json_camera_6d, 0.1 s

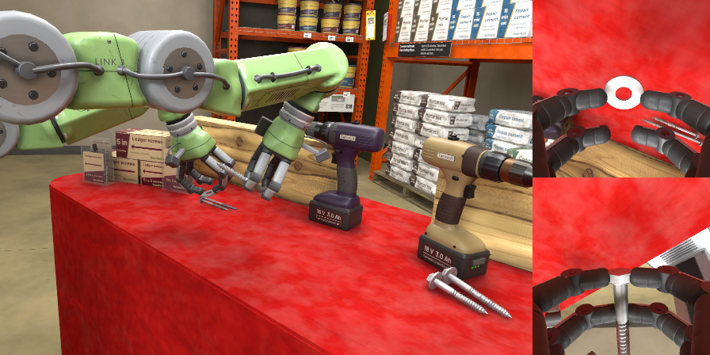R -24 26 816, -47 83 29, 2 34 -94, 13, tips 18 -15 129, 18 14 129, -18 11 129, -18 -10 129. L -116 25 959, 35 82 46, -87 11 47, 27, tips 18 23 131, 18 -20 131, -18 -17 130, -18 17 131. Camera 382, 5 -96 -26
{"right": {"position": [-0.024, 0.026, 0.816], "rotation": [0.881, 0.436, 0.182, 0.024, 0.344, -0.939], "gripper": 0.013, "thumb": [0.018, -0.015, 0.129], "index": [0.018, 0.014, 0.129], "middle": [-0.018, 0.011, 0.129], "ring": [-0.018, -0.010, 0.129]}, "left": {"position": [-0.116, 0.025, 0.959], "rotation": [-0.339, 0.564, -0.753, -0.874, 0.109, 0.474], "gripper": 0.027, "thumb": [0.018, 0.023, 0.131], "index": [0.018, -0.020, 0.131], "middle": [-0.018, -0.017, 0.130], "ring": [-0.018, 0.017, 0.131]}}

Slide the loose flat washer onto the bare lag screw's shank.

{"right": {"position": [-0.018, 0.030, 0.816], "rotation": [0.882, 0.427, 0.201, 0.031, 0.373, -0.927], "gripper": 0.000, "thumb": [0.018, -0.001, 0.121], "index": [0.018, -0.007, 0.115], "middle": [-0.018, -0.010, 0.115], "ring": [-0.018, 0.010, 0.116]}, "left": {"position": [-0.114, 0.008, 0.912], "rotation": [-0.241, 0.614, -0.752, -0.844, 0.250, 0.475], "gripper": 0.023, "thumb": [0.018, 0.022, 0.130], "index": [0.018, -0.018, 0.130], "middle": [-0.018, -0.016, 0.130], "ring": [-0.018, 0.018, 0.131]}}
